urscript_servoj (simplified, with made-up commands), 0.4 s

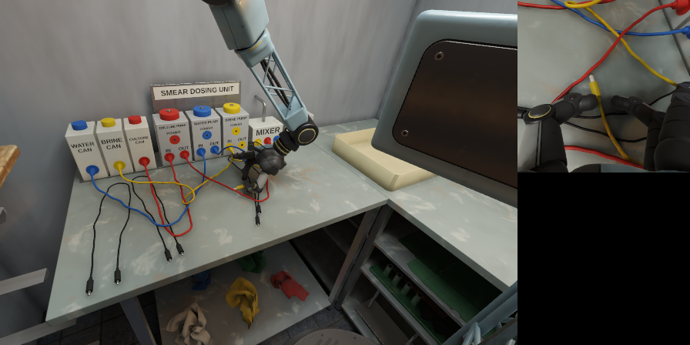R joints -14 90 -36 106 -51 -74 96, 638 -57 815, 40 47 -79, 85 -51 13, 20, tips 0 -22 156, 30 123 159, 0 22 159, -30 123 158. Torso joints 802. Camera 119 391 1332, 59 -58 -56, -67 -74 7
servoj([-0.2360, 1.5792, -0.6238, 1.8483, -0.8971, -1.2943, 1.6680])
rq_move(221)
set_thumb([0.000, -0.022, 0.156])
set_index([0.030, 0.123, 0.159])
set_middle([0.000, 0.022, 0.159])
set_ring([-0.030, 0.123, 0.158])
set_torso([0.802])

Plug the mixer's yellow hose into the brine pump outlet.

servoj([-0.2809, 1.5472, -0.6132, 1.9757, -0.8589, -1.3406, 1.5929])
rq_move(225)
set_thumb([0.000, -0.022, 0.157])
set_index([0.030, 0.125, 0.157])
set_middle([0.000, 0.020, 0.160])
set_ring([-0.030, 0.124, 0.157])
set_torso([0.803])
